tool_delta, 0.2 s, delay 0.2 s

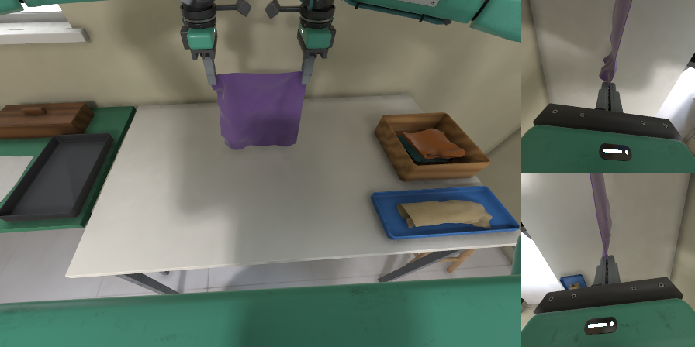R 113 297 527, -1 100 -1, -6 1 100, 2. L -122 294 519, 1 100 0, 6 0 -100, 2. Head -3 53. Camera 573, 0 80 60, 100 0 0

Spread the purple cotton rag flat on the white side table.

R500523517499500500498 L500478517500500500499
